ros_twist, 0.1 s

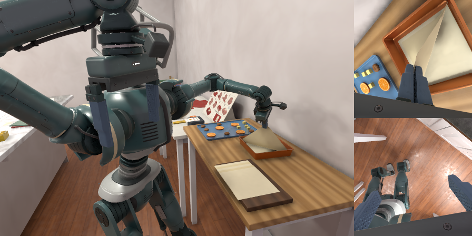R 294 -295 432, 0 0 -100, 0 -100 0, 110. L 395 532 147, 5 45 -89, -10 -88 -45, 2. Base. Camera 546 -541 563, -51 79 -33, 85 52 -5

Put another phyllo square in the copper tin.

right_twist: {linear: {x: 0.000, y: 0.000, z: 0.000}, angular: {x: 0.00, y: 0.00, z: 0.00}}
right_gripper: {position: 0.110}
left_twist: {linear: {x: -0.016, y: -0.108, z: -0.127}, angular: {x: 0.00, y: 0.00, z: 0.00}}
left_gripper: {position: 0.003}
cmd_vel: {linear: {x: 0.000, y: 0.000}, angular: {z: 0.00}}
